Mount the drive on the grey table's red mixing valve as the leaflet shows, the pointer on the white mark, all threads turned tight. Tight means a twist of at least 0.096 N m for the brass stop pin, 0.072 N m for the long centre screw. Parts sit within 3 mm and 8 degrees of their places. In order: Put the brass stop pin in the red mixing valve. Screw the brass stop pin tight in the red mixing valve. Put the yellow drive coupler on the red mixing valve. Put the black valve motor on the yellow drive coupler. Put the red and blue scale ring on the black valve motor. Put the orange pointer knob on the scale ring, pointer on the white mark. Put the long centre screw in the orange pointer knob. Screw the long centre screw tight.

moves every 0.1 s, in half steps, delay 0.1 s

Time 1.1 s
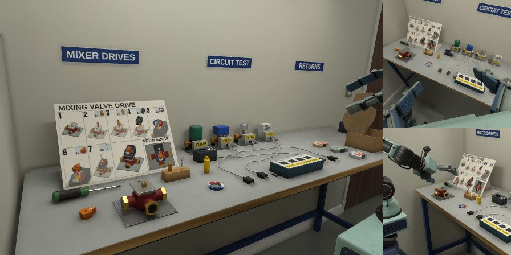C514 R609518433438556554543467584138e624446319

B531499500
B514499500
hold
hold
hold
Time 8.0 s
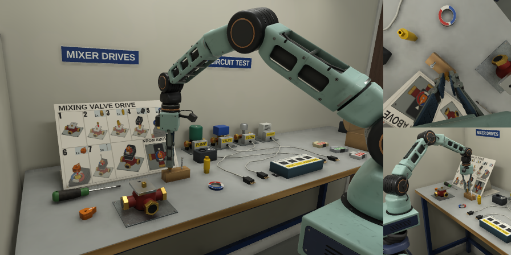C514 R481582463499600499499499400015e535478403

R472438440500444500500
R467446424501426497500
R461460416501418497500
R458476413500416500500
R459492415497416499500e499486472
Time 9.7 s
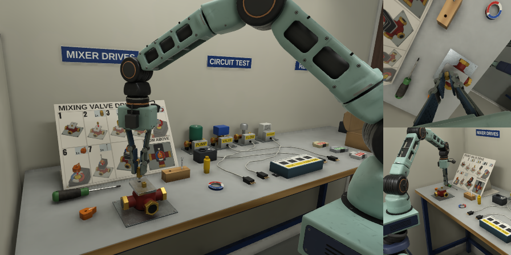C514 R463573422500600499598500481015e536468389

R500510500
R500510500
R500508500
R500506500
R500506500
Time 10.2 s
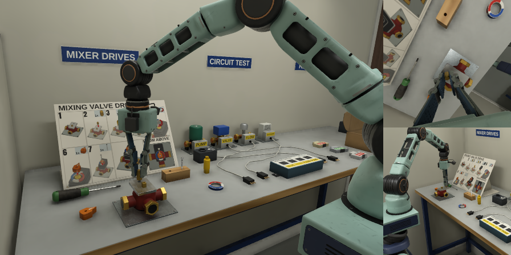C514 R463575422500600499598500481015e536469390

hold
hold
R500500500
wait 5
R500500500500524500490
R500502500500552500500
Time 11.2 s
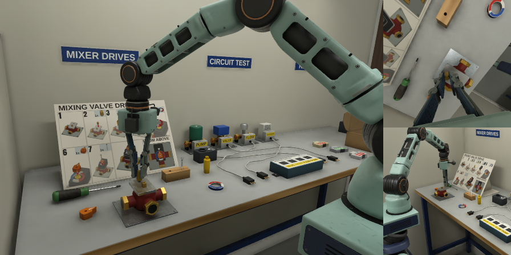C514 R463575422500600499598500479015e536469390

R500502500500582500500
R500502500500602500500
R500502500500610500500
R500502500500614500500
R500502500500612500500e484506467
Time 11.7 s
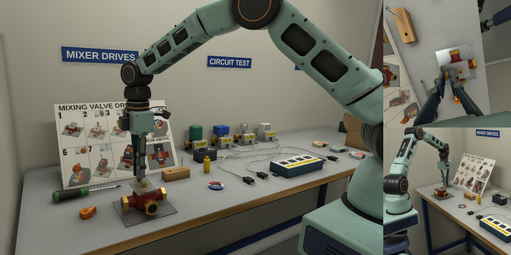C514 R463576422499600499546499411014e533469385

R500502500502614499500
R500502500502614499500
R500502500500614500500
R500502500500614500500
R500502500500614500500
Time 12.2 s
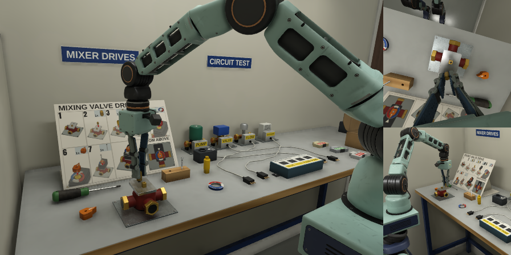C514 R463576422499600499443499418014e530471378

R500502500500614500500e484514470
R500502500500614500500
R500502500500614500500
R500502500500612500500
R500502500500612500500
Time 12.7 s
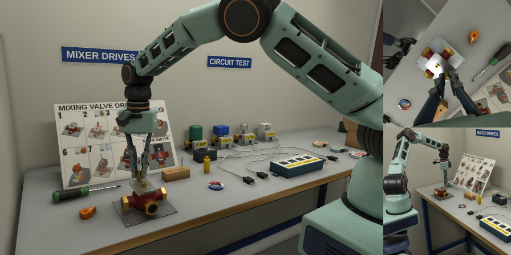C514 R463576423499600499401499513014e526474370

R500502500500612500500e483520473
R500502500500614500500
R500502500502614499500
R500502500500614500500
R500502500500608500500
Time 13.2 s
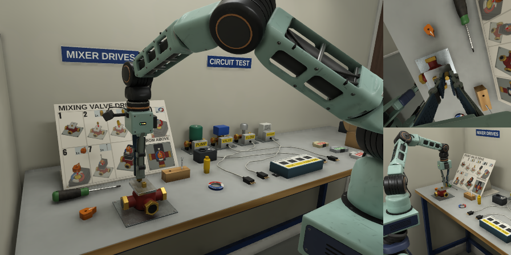C514 R463576423499600499465501594014e522479364

R500502500500588500500
R500502500500562500510e490518487
R500500500499510498508
R500500500500460500500
R501498502500420500500
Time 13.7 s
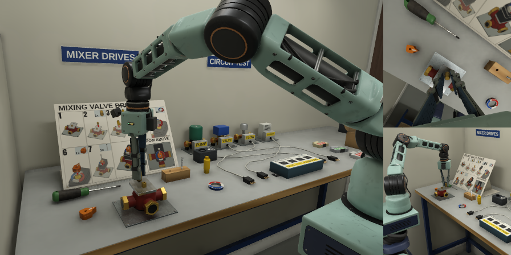C514 R463576423499600499512501599023e520483360

R500500500500396500500
R498500501500388500500
R500500500500382500500e511482517
R500498500500382500500
R500500500500384500500
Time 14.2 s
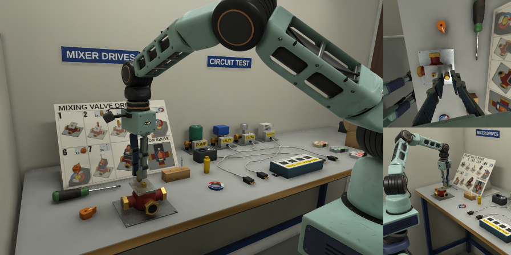C514 R463576423500600499423501563023e523478366

R501500502500386500500
R500500500500384500500
R499500498500384500500e514488522
R500500500500386500500
R500500500500386500500
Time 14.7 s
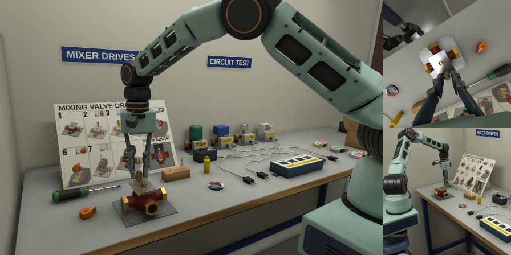C514 R463576422500600499408499460023e527473372

R500500500500386500500
R500500500500384500500e512490523
R500500500500384500500
R500500500499384498500
R501500502499384498500
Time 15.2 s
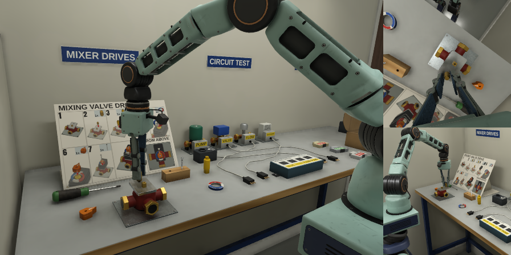C514 R463576422499600499494499400023e531470379

R500500500500386500500
R500500500500386500500e513494520
R500500500500384500500
R500500500500384500500
R500500500500384500500
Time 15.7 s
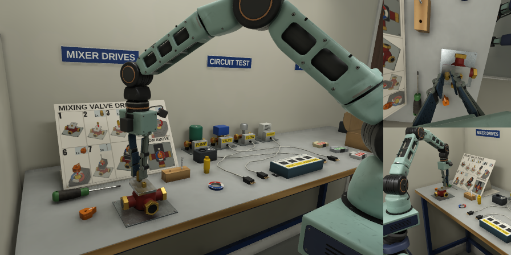C514 R462576422499600499586500449022e534469387

R500500500500384500500
R500500500500384500500e510502524
R500500500500388500500
R500500500500410500500
R500500500500434500500
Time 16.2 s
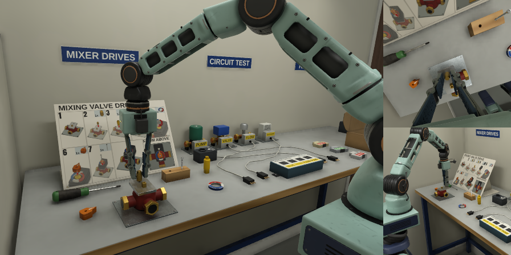C514 R462576422499600499586501551023e538469394

R500500500500464500500
hold
hold
hold
R500500500499524498486
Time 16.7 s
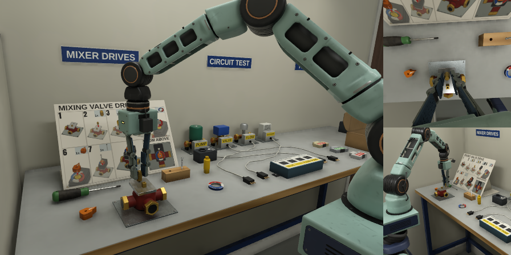C514 R463576422499600499572501569023e539469396

R500500500499552498500
R499500498500582500500
R502500499501604502500e488494470
R500500500500614500500
R500500500500612500500
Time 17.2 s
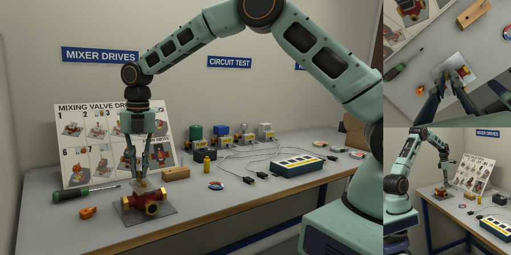C514 R463576422499600499600501507015e537469392

R500500500500614500500
R500500500500614500500
R500500500500616500500
R500500500500616500500e483506466
R500500500502612499500
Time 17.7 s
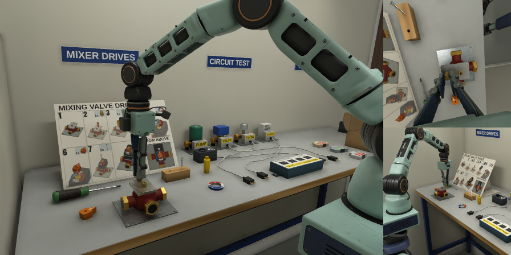C514 R463576422499600498552499415014e534469386

R500500500502614499500
R500500500500616500500
R500500500500614500500
R500500500500616500500
R500500500500614500500
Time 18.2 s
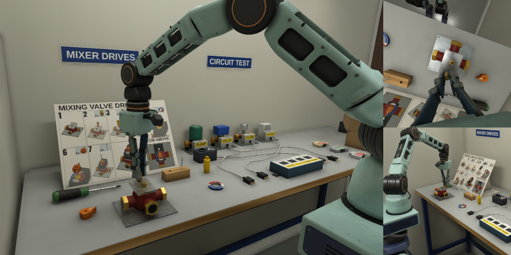C514 R463576422500600499449499414014e530471378

R500500500500614500500e482514471
R500500500500614500500
R500500500500614500500
R500500500500614500500
R500500500502614499500
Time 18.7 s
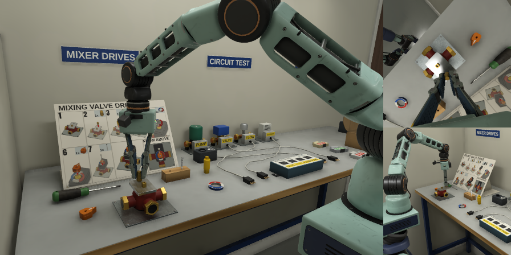C514 R463576422499600498400499506014e526474371

R500500500500614500500e483520473
R500500500500614500500
R500500500502614499500
R500500500502616499500
R500500500500610500500
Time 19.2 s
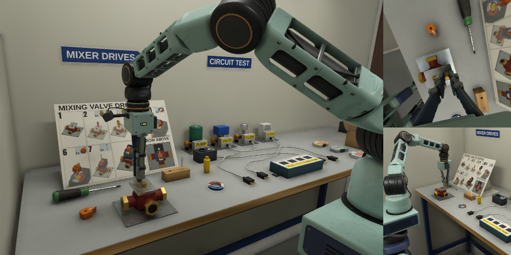C514 R463577423499600499459501591014e522479364

R500500500500590500500
R500500500500560500510e490516487
R500500500500510500508
R500500500500462500500
R501500502500422500500
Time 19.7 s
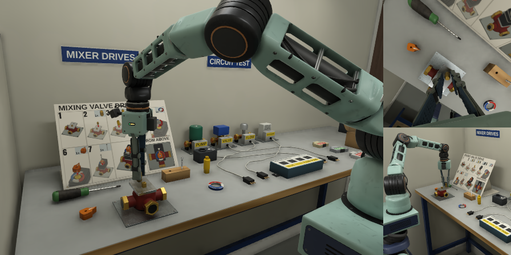C514 R463577422499600499507501600023e520483361

R500500500500396500500
R500500500500386500500e512482519
R500500500500384500500
R500500500500384500500
R500498500500382500500
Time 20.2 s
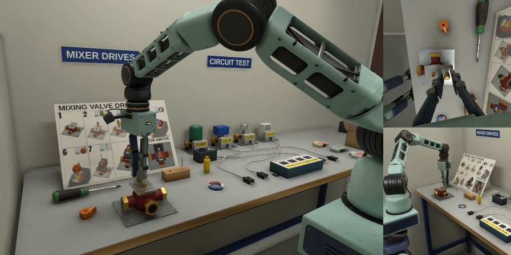C514 R463577422500600499420500560023e523478366

R500498500500386500500
R500500500500386500500e513488520
R500500500500384500500
R500500500500384500500
R501500502500384500500
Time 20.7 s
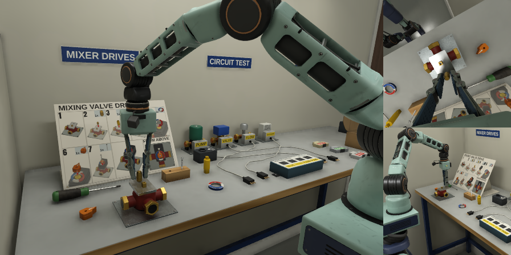C514 R462576422499600499416499446023e528473374

R502502499500384500500
R499500498500386500500e511492521
R500500500500384500500
R500500500499384498500
R501498502500384500500
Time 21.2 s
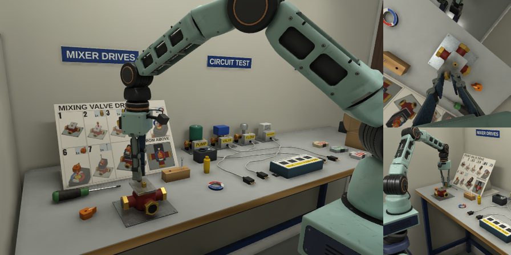C514 R463576422500600499499499400023e531470380

R500500500500386500500
R500500500500384500500e509496522
R500500500500384500500
R500500500500382500500
R500500500500384500500
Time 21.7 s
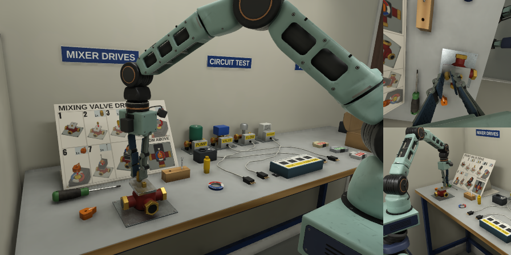C514 R463576422499600499589500454023e534469387

R500500500500386500500
R500500500500384500500
R500500500499386498500e509502522
R500500500499408498500
R500502500500436500500
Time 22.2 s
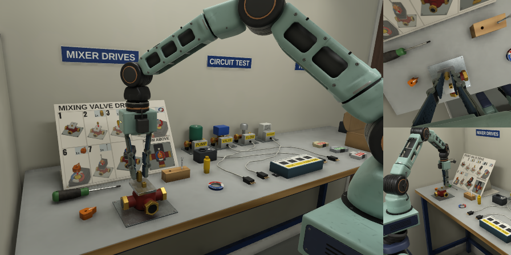C514 R462576422500600499583501556023e538469395

R500502500500466500500
R500500500
hold
hold
R500500500498524501486
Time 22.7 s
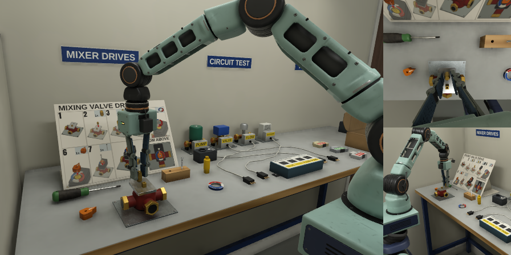C514 R463576422500600499569501573023e538469397

R500500500499552503500
R500500500501582502500
R500500500500606500500
R500498500499616498500
R499498498500616500500e483502466
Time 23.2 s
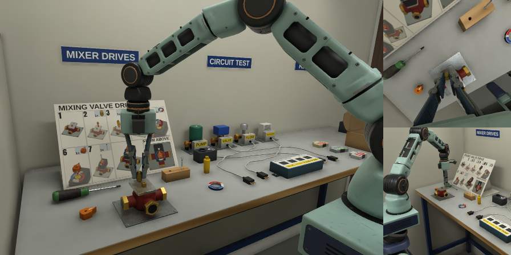C514 R463576422499600499599501511015e537469393

R499498498500614500500
R499498498500616500500
R499498498500616500500
R499498498500616500500
R499498498500618500500
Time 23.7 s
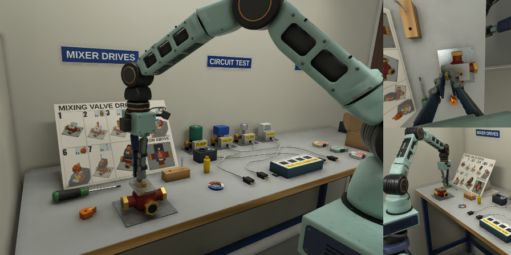C514 R463576422499600499556499417014e534469385

R500498500500616500500e483508468
R500498500500616500500
R500498500500616500500
R500498500500614500500
R500498500500618500500
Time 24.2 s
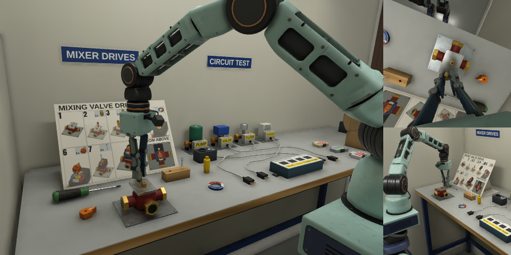C514 R463577422499600499451499413015e530471378

R500498500500616500500e482514471
R500498500500616500500
R500498500500616500500
R500498500500616500500
R500498500500618500500
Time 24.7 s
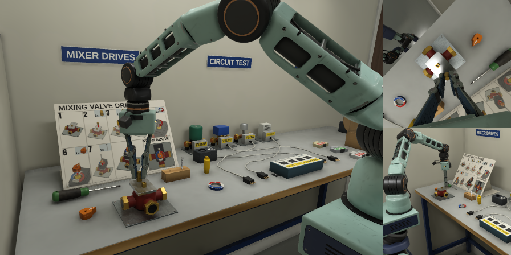C514 R463577422499600499400499504015e526474371

R500498500500616500500e484520475
R500498500500616500500
R500498500500614500500
R500498500500616500500
R500498500500612500500
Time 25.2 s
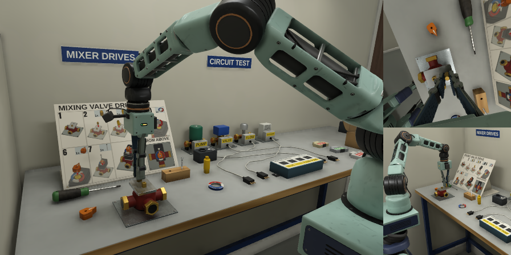C514 R463577423499600498459501591015e522479364

R500498500500592500500e487520480
R500498500500562500510
R500498500500512500508
R502500499499460498500
R501502502500420500500
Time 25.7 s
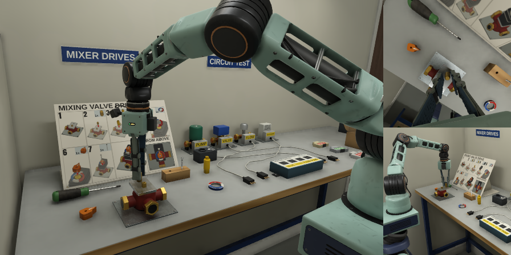C514 R463577423499600498501502600023e520482361

R500500500500396500500
R502498499500386500500e511482517
R500500500500384500500
R500502500500384500500
R500500500501386502500
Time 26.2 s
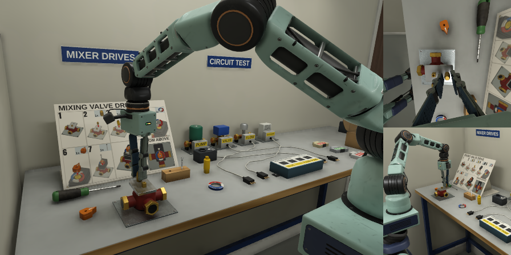C514 R463577422500600498420501559023e523478366

R500498500501386502500
R500500500500384500500
R500500500500382500500e512490523
R500500500500384500500
R502500499500386500500
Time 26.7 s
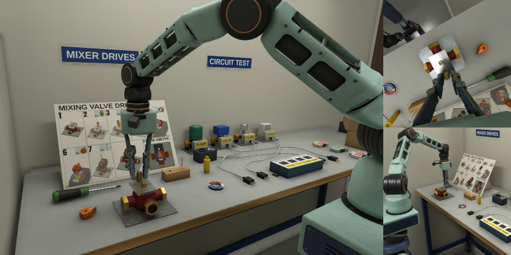C514 R463577422499600499416499446023e528473374

R500500500500386500500
R501500502500386500500
R500500500500382500500e512492523
R500500500500382500500
R499500498500384500500
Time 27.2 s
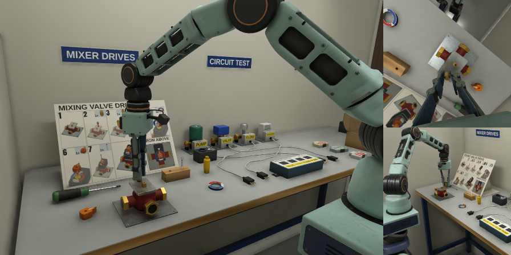C514 R463576422499600499499499400023e531470380

R500498500500386500500
R501500502500386500500
R498500501500382500500
R498500501500384500500e511498521
R500500500500386500500
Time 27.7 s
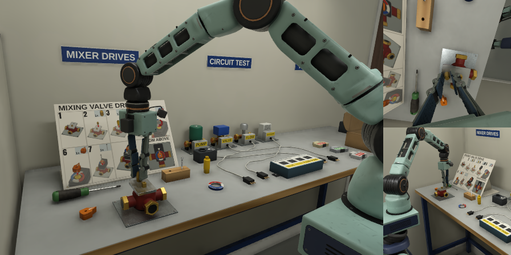C514 R462576422500600499589500453023e534469388

R502500499500384500500
R500500500500386500500
R500500500500388500500
R500500500500408500500
R500500500500436500500
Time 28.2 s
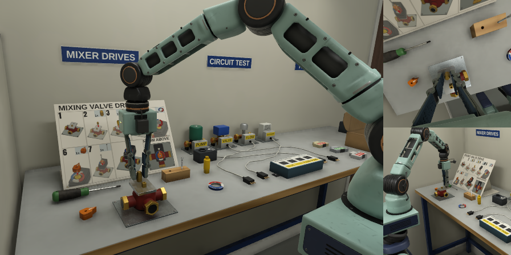C514 R462576422500600499583501555023e538469395

R500502500500464500500
R500502500
hold
hold
R500500500500526500486e495498489
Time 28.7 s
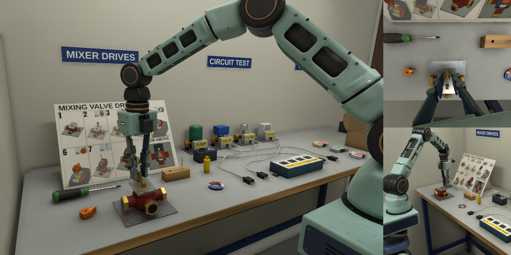C514 R462576422499600499569501572023e539469397

R500500500498554501500
R499498498498580501500
R500498500500604500500
R499498498500612500500
R500498500500616500500e485500465
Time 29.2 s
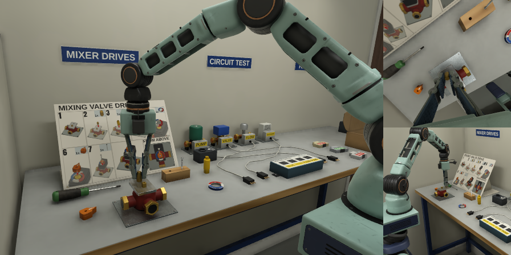C514 R463576422499600499599501512015e537469393

R499498498500616500500
R499498498502616499500
R499498498500614500500
R500498500500616500500
R500498500500616500500
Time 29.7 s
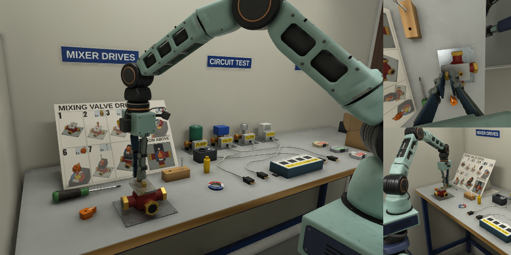C514 R463577422499600499545499411015e533469384

R500498500500614500500
R499498498500614500500e484508470
R499498498500616500500
R500498500500616500500
R500498500500616500500
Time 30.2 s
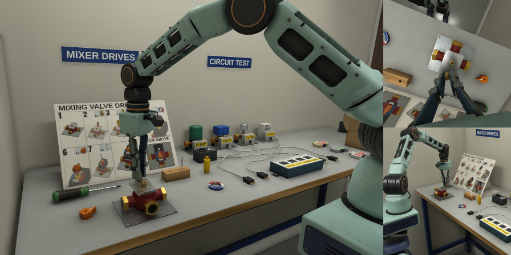C514 R463577422500600499450499413015e530471378

R500498500500614500500e485514472
R500498500500616500500
R500498500500614500500
R500498500500616500500
R500498500500616500500e485516472
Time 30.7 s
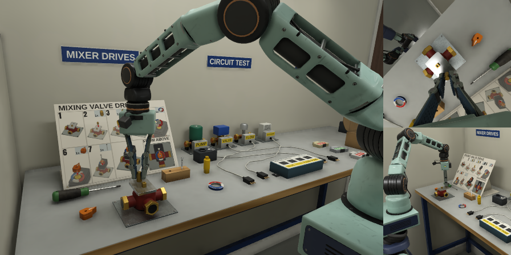C514 R463577422500600499401500515015e525475370

R500498500500616500500
R500498500500616500500
R500498500500614500500
R500498500500614500500
R500498500500612500500e485524476
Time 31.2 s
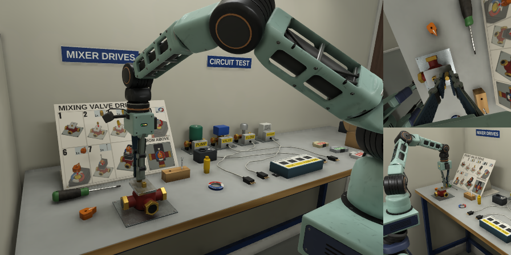C514 R463577423499600498458501591015e522479364

R500498500500592500500
R500498500500562500510
R500498500500510500508
R502498499502460499500
R502502499502420499500
